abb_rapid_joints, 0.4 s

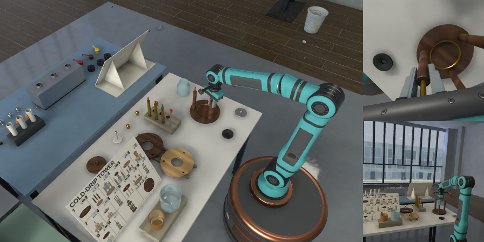R joints 4 -8 118 0 70 101, 556 -37 144, 0 0 -100, 97 -26 0, 22. Base. Camera 39 1045 1340, 37 -55 -75, -82 -58 2
MoveAbsJ [4.3,-7.8,117.9,0.1,69.8,100.7], vmax, fine, tool0;
g_MoveTo 22.0;
Set_base [0.0,0.0,0.0];

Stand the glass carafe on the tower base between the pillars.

MoveAbsJ [4.3,-8.1,116.8,0.1,71.3,100.7], vmax, fine, tool0;
g_MoveTo 35.9;
